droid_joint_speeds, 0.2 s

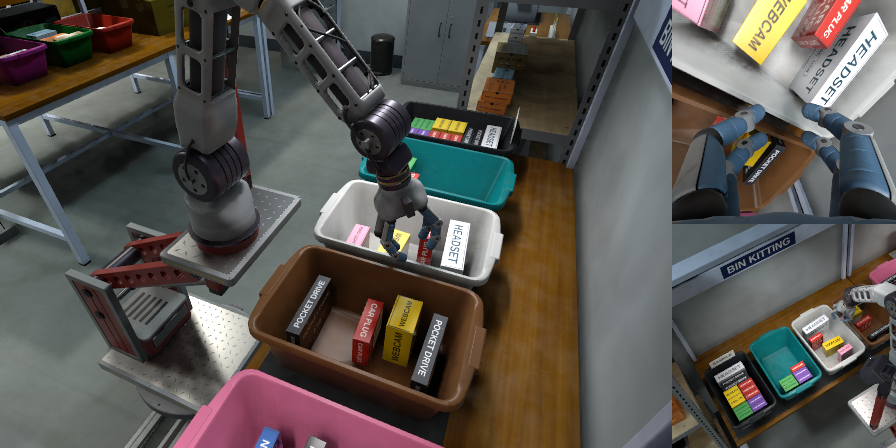R joints 3 8 127 12 28 -52, 730 -4 182, 30 8 -95, 74 61 28, 40, tips 18 -28 147, 18 28 147, -18 28 147, -18 -28 146. Torso joints 448. Base. Camera 836 -613 731, -31 70 -64, 92 40 0

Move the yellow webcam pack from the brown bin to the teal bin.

[0.48, 0.23, -0.30, -0.10, 0.22, 1.01, 0.68, 0.000, 0.000, 0.000, 0.000, 0.000, 0.000, 0.000, 0.000, 0.000, 0.000, 0.000, 0.000, 0.000, 0.000, 0.000, 0.00]
